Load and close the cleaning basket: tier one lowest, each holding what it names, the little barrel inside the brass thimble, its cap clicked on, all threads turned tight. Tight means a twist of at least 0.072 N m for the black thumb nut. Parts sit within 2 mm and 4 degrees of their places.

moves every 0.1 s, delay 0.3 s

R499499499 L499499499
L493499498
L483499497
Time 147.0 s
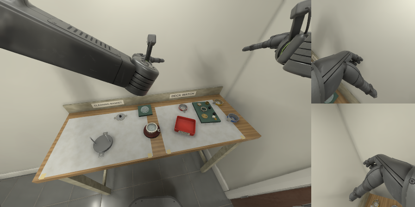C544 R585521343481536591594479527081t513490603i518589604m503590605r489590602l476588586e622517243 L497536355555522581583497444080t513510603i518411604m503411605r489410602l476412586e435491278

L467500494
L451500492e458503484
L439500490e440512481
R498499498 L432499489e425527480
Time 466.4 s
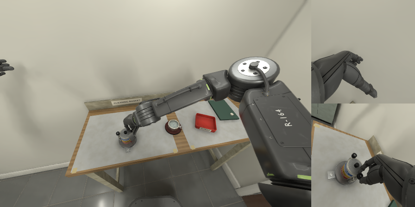C544 R474607318500600500419500559000t505531605i520549605m506537561r492533555l482534548e564535311 L373536337555522581583497444080t513510603i518411604m503410605r489410602l476412586e374564224

Ri498493498
Rt504500500i498501500
Rt503497500i499504500
Rt501495500i499505500
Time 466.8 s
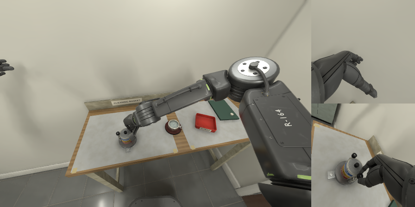C544 R474607318500600500419500559004t510528605i515552605m506537561r492533555l482534548e564535311 L373536337555522581583497444080t513510603i518411604m503410605r489410602l476412586e374564224

Rt498496500i501504500
Rt492499500i506501500
Rt488503500i511497500
Rt488506500i511494500
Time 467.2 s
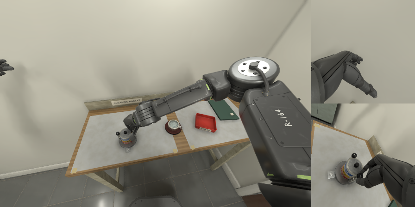C544 R474607318500600500419500559008t514525605i513555605m506537561r492533555l482534548e564535311 L373536337555522581583497444080t513510603i518411604m503410605r489410602l476412586e374564224

Rt494507500i506493500
Rt501509499i500492499
Rt507510499i496491498
Rt508509499i495491498
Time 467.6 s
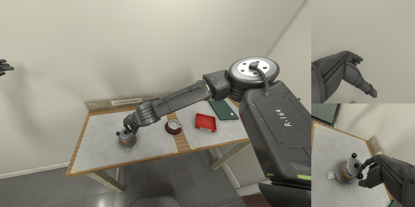C544 R474607318500600500419500559008t502525605i523554605m506537561r492533555l482534548e564535311 L373536337555522581583497444080t513510603i518411604m503410605r489410602l476412586e374564224

Rt507505499i496495498
Rt507504499
Rt508504499i496496498
Rt508505499i496495498
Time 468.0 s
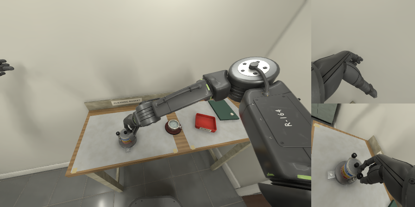C544 R474607318500600500419500559000t503532605i523548605m506537561r492533555l482534548e564535311 L373536337555522581583497444080t513510603i518411604m503410605r489410602l476412586e374564224

Rt509506498i496495498
Rt509507498i496494498
Rt509507497i496494497
Rt508508497
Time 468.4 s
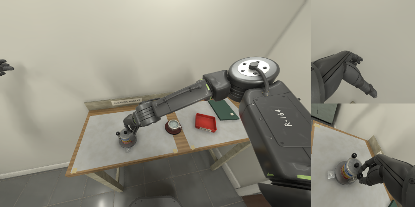C544 R474607318500600500419500559001t505530605i519550605m506537561r492533555l482534548e564535311 L373536337555522581583497444080t513510603i518411604m503410605r489410602l476412586e374564224

hold
Rt503498500i499503500
Rt502495500i499505500
Rt500496500i500505500
